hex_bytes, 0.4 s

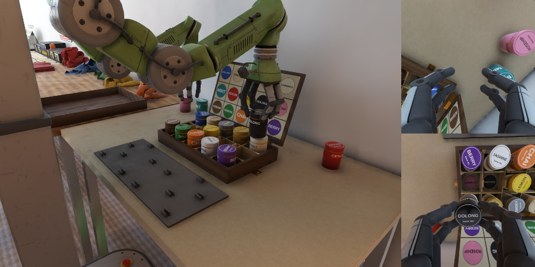R 168 251 741, 0 100 -1, -64 1 77, 34, tips 19 -25 146, 18 25 146, -18 24 146, -18 -24 146. L -40 299 1089, 0 100 0, 34 0 94, 49, tips 19 32 146, 18 -33 146, -18 -33 146, -18 33 146. Base. Camera 1189, 0 39 92, 100 -1 0

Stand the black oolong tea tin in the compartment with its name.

A03B2F7FF800800800D8A800800800800800800800800800800800800712BAC7FB7F68015729B5800800800800800800800800800800800800800800800
